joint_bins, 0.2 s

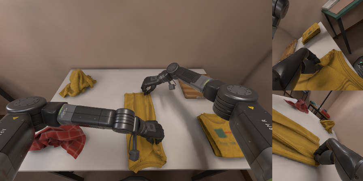R joints 80 19 -94 42 138 -58 -83, 610 -63 807, 2 21 -98, 8 98 21, 0, tips 15 41 125, 22 53 127, 1 51 126, -13 47 122, -28 49 109. L joints 73 25 -96 119 53 -46 19, 308 -81 812, 1 -8 -100, -14 99 -8, 0, tips 15 -40 126, 21 -54 126, 4 -52 127, -13 -47 122, -28 -49 109. Torso joints 258. Base. Head 0 42. Camera 112 0 1348, 69 0 -72, 0 -100 0

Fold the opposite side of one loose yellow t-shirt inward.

128 128 128 128 128 128 128 0 126 108 142 130 146 138 127 138 131 128 134 128 126 134 129 129 126 128 128 129 126 129 0 125 149 142 130 112 135 127 116 133 127 119 129 126 121 129 128 128 128 128 128 128
